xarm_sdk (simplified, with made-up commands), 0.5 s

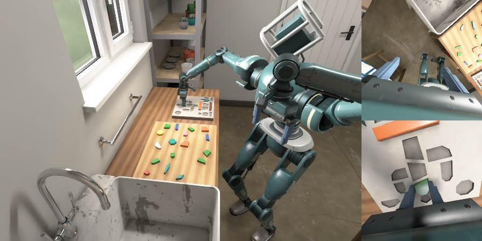R 245 -645 40, -1 0 -100, 57 82 -1, 34. L 381 240 451, 0 0 -100, 0 -100 0, 110. Base. Camera 867 614 887, -35 -74 -58, -90 44 -3
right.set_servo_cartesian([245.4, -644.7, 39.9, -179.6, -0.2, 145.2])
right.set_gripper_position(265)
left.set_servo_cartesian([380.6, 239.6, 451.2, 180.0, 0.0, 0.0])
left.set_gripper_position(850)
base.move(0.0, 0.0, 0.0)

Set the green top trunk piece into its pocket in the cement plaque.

right.set_servo_cartesian([245.3, -644.7, 38.9, -179.6, -0.2, 145.2])
right.set_gripper_position(381)
left.set_servo_cartesian([380.7, 239.4, 451.3, 180.0, 0.0, 0.0])
